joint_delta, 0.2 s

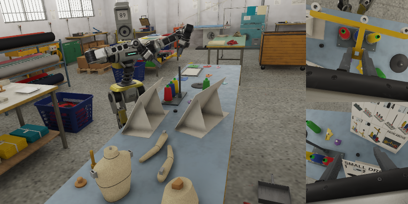R joints 103 38 -84 105 95 -57 12, 487 -10 376, 37 60 -71, 85 -52 1, 75. L joints 130 58 -112 94 -47 109 70, 363 281 384, -32 -19 -93, -50 87 0, 23. Torso joints 454. Base. Camera 1730 -899 712, -78 51 -37, 57 82 -6

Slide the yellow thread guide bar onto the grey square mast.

R499502500500500501498500 L500497500497501501500477 B500500528
